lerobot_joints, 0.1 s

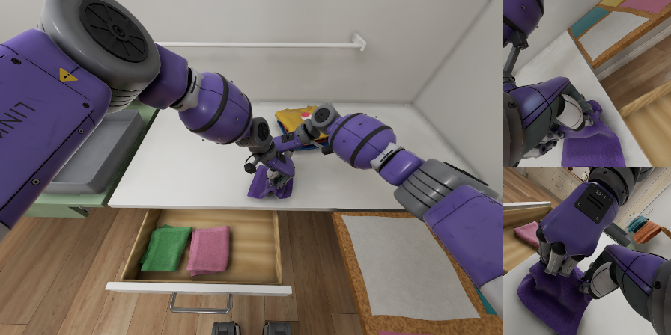R joints 76 27 -62 59 -78 66 104, 547 -81 857, 0 13 -99, 1 99 13, 0, tips 17 36 124, 21 53 126, 4 50 127, -12 47 121. L joints 121 -2 -144 79 -18 19 114, 464 -77 858, 0 13 -99, -1 99 13, 0, tips 13 -37 124, 21 -51 126, 2 -50 127, -12 -47 121. Torso joints 473. Base. Head 0 52. Camera 141 0 1356, 62 0 -78, 0 -100 0
{"right_j1.pos": 76.1, "right_j2.pos": 27.3, "right_j3.pos": -62.3, "right_j4.pos": 58.8, "right_j5.pos": -77.6, "right_j6.pos": 66.3, "right_j7.pos": 104.0, "right_grip.pos": 0, "right_thumb_x.pos": 16.9, "right_thumb_y.pos": 36.1, "right_thumb_z.pos": 124.4, "right_index_x.pos": 21.4, "right_index_y.pos": 52.7, "right_index_z.pos": 126.4, "right_middle_x.pos": 4.3, "right_middle_y.pos": 50.3, "right_middle_z.pos": 127.4, "right_ring_x.pos": -12.3, "right_ring_y.pos": 47.1, "right_ring_z.pos": 121.5, "left_j1.pos": 120.5, "left_j2.pos": -1.5, "left_j3.pos": -143.8, "left_j4.pos": 78.9, "left_j5.pos": -18.1, "left_j6.pos": 19.4, "left_j7.pos": 114.2, "left_grip.pos": 0, "left_thumb_x.pos": 12.7, "left_thumb_y.pos": -36.9, "left_thumb_z.pos": 124.4, "left_index_x.pos": 20.9, "left_index_y.pos": -51.2, "left_index_z.pos": 125.8, "left_middle_x.pos": 2.2, "left_middle_y.pos": -50.1, "left_middle_z.pos": 126.9, "left_ring_x.pos": -12.1, "left_ring_y.pos": -47.0, "left_ring_z.pos": 121.5, "t1.pos": 473.2, "forward.pos": 0.0, "left.pos": 0.0, "turn_left.pos": 0.0, "pan.pos": 0.0, "tilt.pos": 51.7}

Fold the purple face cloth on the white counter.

{"right_j1.pos": 75.1, "right_j2.pos": 28.4, "right_j3.pos": -60.5, "right_j4.pos": 57.1, "right_j5.pos": -75.2, "right_j6.pos": 67.5, "right_j7.pos": 100.2, "right_grip.pos": 0, "right_thumb_x.pos": 20.1, "right_thumb_y.pos": 75.1, "right_thumb_z.pos": 103.4, "right_index_x.pos": 18.3, "right_index_y.pos": 24.7, "right_index_z.pos": 112.1, "right_middle_x.pos": 5.7, "right_middle_y.pos": 35.6, "right_middle_z.pos": 118.6, "right_ring_x.pos": -12.4, "right_ring_y.pos": 47.0, "right_ring_z.pos": 121.5, "left_j1.pos": 121.0, "left_j2.pos": -6.3, "left_j3.pos": -145.7, "left_j4.pos": 75.9, "left_j5.pos": -17.1, "left_j6.pos": 20.8, "left_j7.pos": 117.1, "left_grip.pos": 0, "left_thumb_x.pos": 20.4, "left_thumb_y.pos": -76.9, "left_thumb_z.pos": 103.4, "left_index_x.pos": 18.9, "left_index_y.pos": -27.3, "left_index_z.pos": 113.8, "left_middle_x.pos": 5.3, "left_middle_y.pos": -35.0, "left_middle_z.pos": 118.6, "left_ring_x.pos": -12.2, "left_ring_y.pos": -47.2, "left_ring_z.pos": 121.6, "t1.pos": 473.2, "forward.pos": 0.0, "left.pos": 0.2, "turn_left.pos": 0.0, "pan.pos": 0.0, "tilt.pos": 51.8}
